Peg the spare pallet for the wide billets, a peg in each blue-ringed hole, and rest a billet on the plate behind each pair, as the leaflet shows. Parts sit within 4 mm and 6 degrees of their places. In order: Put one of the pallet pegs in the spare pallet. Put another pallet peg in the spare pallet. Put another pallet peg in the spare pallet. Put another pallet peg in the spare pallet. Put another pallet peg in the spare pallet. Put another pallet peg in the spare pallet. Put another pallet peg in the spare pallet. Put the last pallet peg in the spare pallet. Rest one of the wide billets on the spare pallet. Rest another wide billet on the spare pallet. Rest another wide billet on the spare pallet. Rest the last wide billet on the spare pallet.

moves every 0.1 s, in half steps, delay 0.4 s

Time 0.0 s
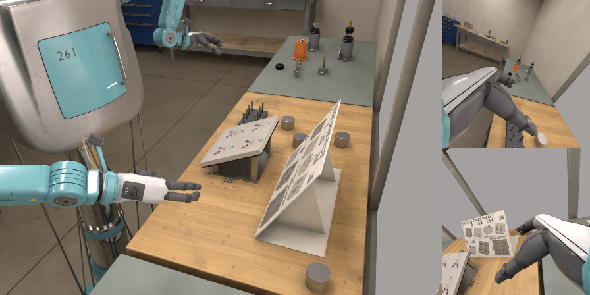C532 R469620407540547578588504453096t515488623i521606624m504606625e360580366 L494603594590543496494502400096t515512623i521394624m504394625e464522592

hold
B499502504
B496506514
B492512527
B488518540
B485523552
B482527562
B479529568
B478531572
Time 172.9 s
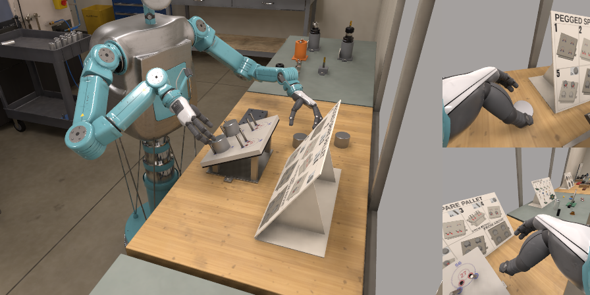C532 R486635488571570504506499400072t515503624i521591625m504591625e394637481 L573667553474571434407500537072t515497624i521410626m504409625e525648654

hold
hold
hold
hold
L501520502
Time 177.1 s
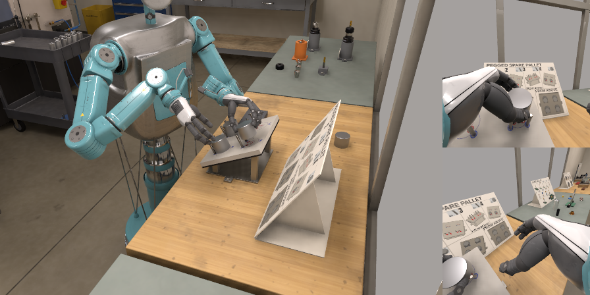C532 R486635488571570504506500400072t515503624i521591625m504591625e394637481 L515645508511559420411542519050t515485624i521421625m504420625e505660615

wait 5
L498498501
hold
hold
hold
L503504501
L504510503e505500506
L502514504e504500507
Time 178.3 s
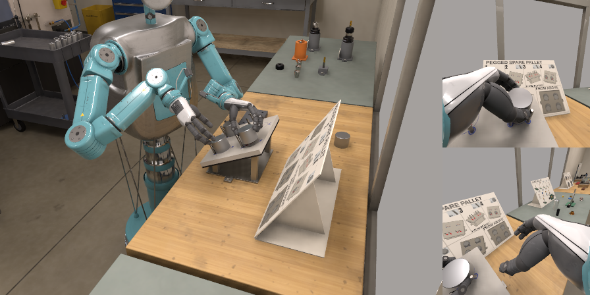C532 R486635488571570504506500400072t515503624i521591625m504591625e394637481 L515646508511559420411542519050t516486624i521421625m504421625e504660616

L499512503t500485498i500508499m500505499
Lt500495500i500503500m500502500
L500502500t500501500i500499500m500499500
Lt501501500m500499500
Lt501501500i500498500m500498500
Lt501502500i500498500m500497500
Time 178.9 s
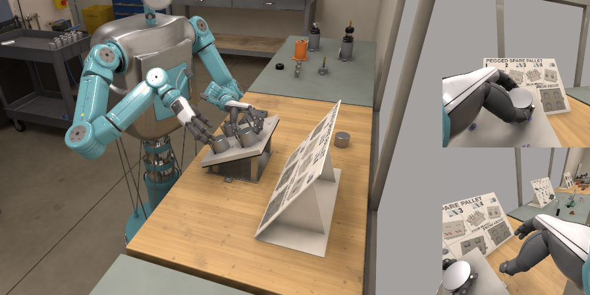C532 R486635488571570504506500400072t515503624i521591625m504591625e394637481 L516649508511559420411542519050t515486624i521421625m504420625e505660617

Lt500506500i500494500m500494500
Li500495500m500496500
Lt499504500
Lt500501500
L498496501t500502500i500497500m501497500
L496478509t500504500i500495500m501495500
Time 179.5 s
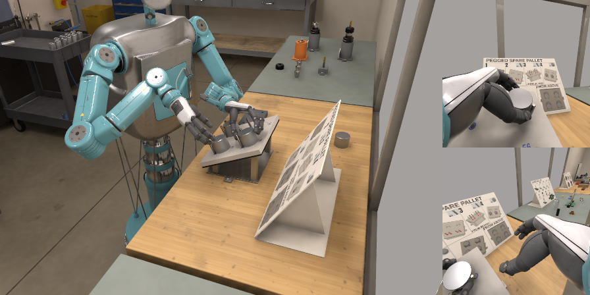C532 R486635488571570504506500400072t515503624i521591625m504591625e394637481 L516649508511559420411542519060t516491624i521416626m504415625e505660617

L494454519i500496500
L499438532501498502500m500497500e515488494
L512432541502494504500e522486495
L542448548501488506500e526486507
L568472550501484511500e530488523
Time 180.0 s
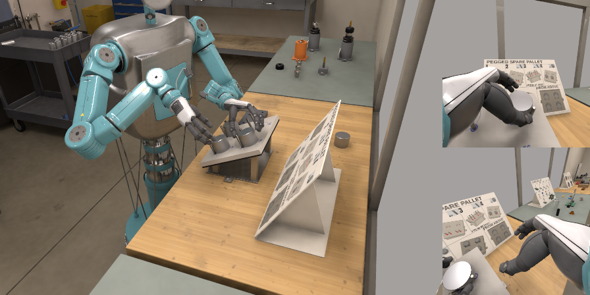C532 R486635488571570504506500400072t515503624i521591625m504591625e394637481 L515644510511559420411542519071t515496624i521410626m504410625e505660617

L588494549500482513500e537484537
L596508547500482513500e534488541
L598516547500480513500e525492539
L597518545500480513500e518494536
L597520545502480513500e517492534
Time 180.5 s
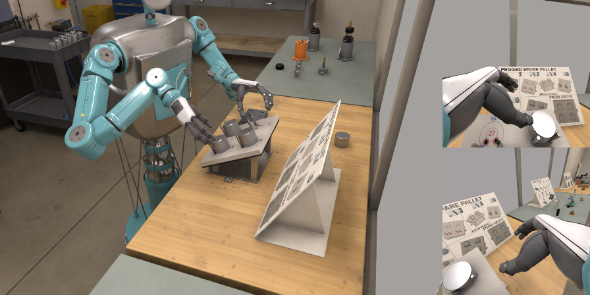C532 R486635488571570504506500400072t515503624i521591625m504591625e394637481 L528634522515560422407535509073t515497624i521409626m504409625e513656621

L597524545502480513500e515492530
L594526544500480513500e515492528
L594528544500482513500
L594532544502482513500
L593536542502482513500
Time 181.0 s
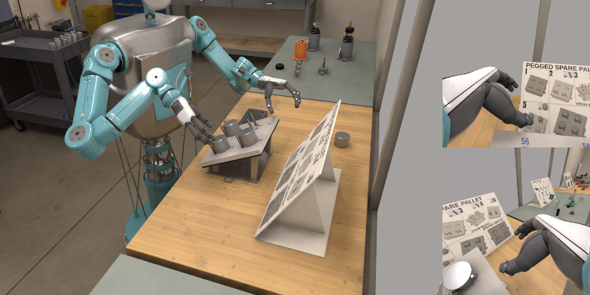C532 R486635488571570504506500400072t515503624i521591625m504591625e394637481 L555639534521563425403523492073t515497624i521409626m504409625e519654630

L592540543501480511500
L592542543499480512500e513488512
L589544542499482512500
L588544540501482511500
L583546534501484511500
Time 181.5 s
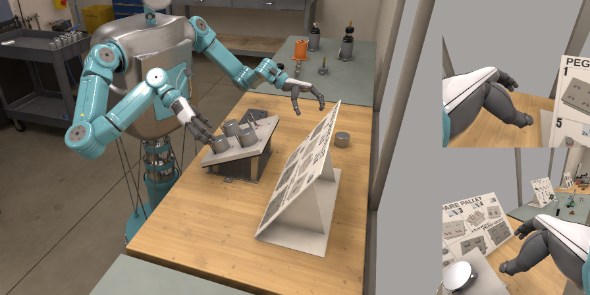C532 R486635488571570504506500400072t515503624i521591625m504591625e394637481 L580648545525567430404512476073t515497624i521409626m504409625e522652635

L574548527501486511500
L557550516501488506500
L540544504502492504500
L520528499501496502500
L505510497
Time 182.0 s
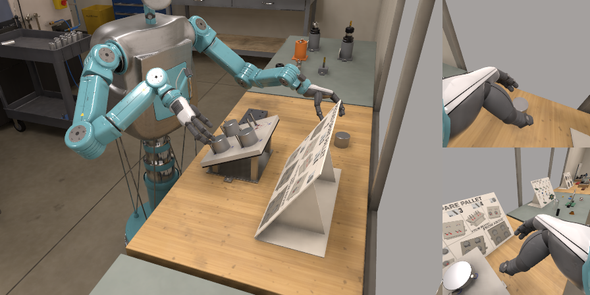C532 R486635488571570504506500400072t515503624i521591625m504591625e394637481 L603660555528570434407501462073t515497624i521409626m504409625e525648634

hold
hold
L506518495
L512538489t500497500i500502500m500503500
L513546486t500498500i500501500m500501500
